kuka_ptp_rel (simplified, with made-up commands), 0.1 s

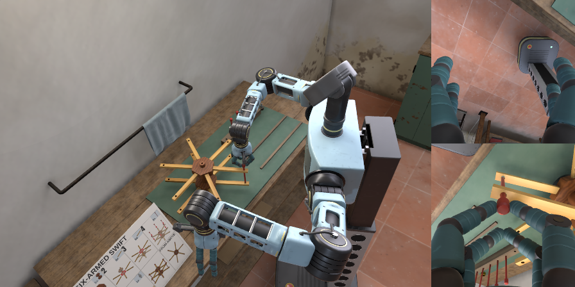R joints 81 42 -91 121 78 -93 63, 383 -128 220, 2 -11 -99, 96 28 -1, 11, tips 19 -13 130, 19 14 131, -19 7 128, -19 -6 128. L joints 2 121 14 98 -57 99 -76, 390 420 482, 0 0 -100, 0 -100 0, 112, tips 19 66 131, 19 -66 131, -19 -66 131, -19 66 131. Torso joints 787. Base. Camera 199 839 1404, 20 -65 -73, -98 -17 -11

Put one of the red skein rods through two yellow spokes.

R: PTP_REL {A1 0.10, A2 0.06, A3 -0.91, A4 0.02, A5 -0.35, A6 0.75, A7 0.13}
R: GRIP(0.0)
